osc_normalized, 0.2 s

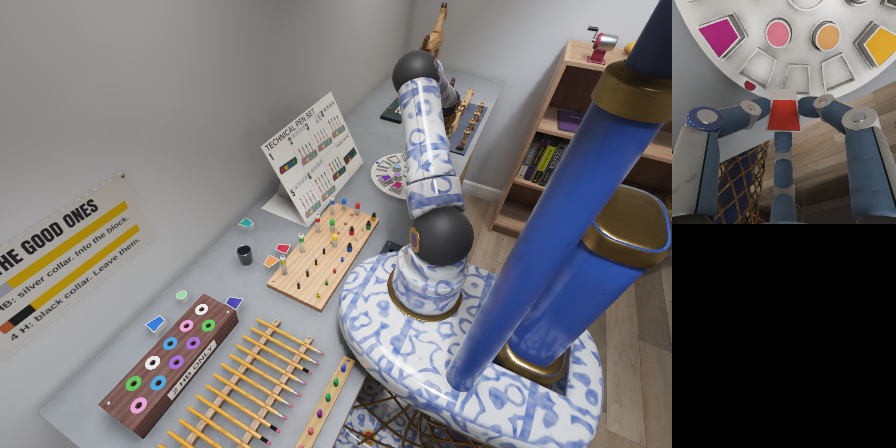R 206 -512 99, 1 1 -100, -88 -48 -1, 27, tips 0 -22 146, 19 11 146, -19 10 146. Base. Camera 16 497 822, 33 -63 -70, -88 -48 2

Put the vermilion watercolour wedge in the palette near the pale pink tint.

[-0.039, -0.077, -0.176, 0.000, 0.003, -0.064, 0.82, 0.000, 0.000, 0.000, 0.000, 0.000, 0.000, 0.000, 0.000, 0.000, 0.000, 0.000, 0.000]
